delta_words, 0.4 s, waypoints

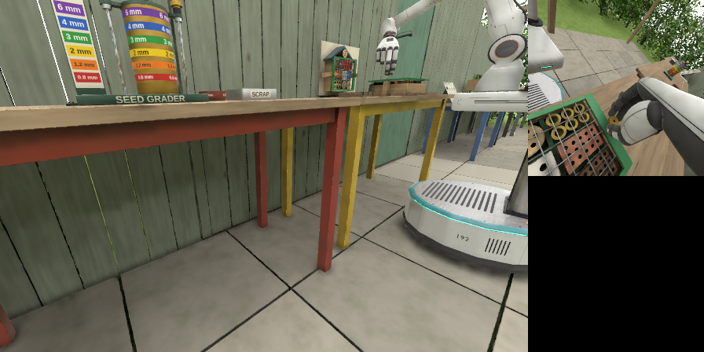R 730 -128 1409, 0 100 0, -42 0 -91, 16, tips 21 49 176, 34 86 178, 9 87 178, -15 61 80, -31 59 72. Base. Camera 807, -1 33 94, 100 2 0

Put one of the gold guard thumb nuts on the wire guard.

R down 3 away 4 ccw 1 tipleft 1 close 15t502521493i498489496m499490496r500501500l501500500 B500500500
